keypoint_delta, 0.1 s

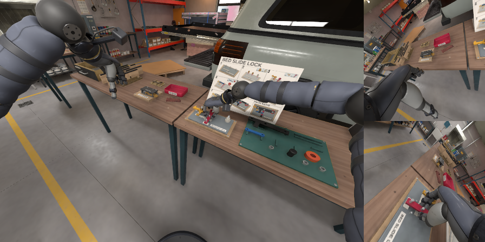R 152 416 523, 5 99 15, -84 -4 54, 11, tips 15 32 124, 23 58 125, 7 58 125, -10 43 56, -22 41 51. L -235 205 426, 0 100 0, 6 0 -100, 96, tips 15 12 123, 21 -106 124, 4 -106 125, -13 -107 122, -28 -104 102. Base. Camera 453, 0 66 76, 100 0 0

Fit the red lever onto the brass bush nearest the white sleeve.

R506498509480501490499502478t502519494i499490497m499491496r500500500l501500501 L500500500 B500500500
